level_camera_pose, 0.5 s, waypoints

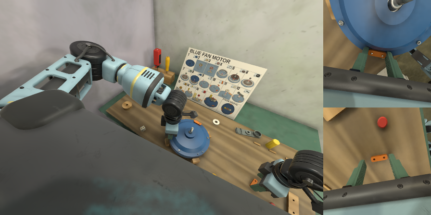R 376 530 65, -1 100 -1, -77 -1 -63, 53. L 42 499 260, -1 100 0, -11 0 -99, 39. Base. Camera 576, 0 77 64, 100 0 0
R594632266499600499423499437053 L510625315499600500489500401039 B500500500

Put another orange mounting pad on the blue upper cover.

R593634266499600499421499439053 L510625315499600500490500401054
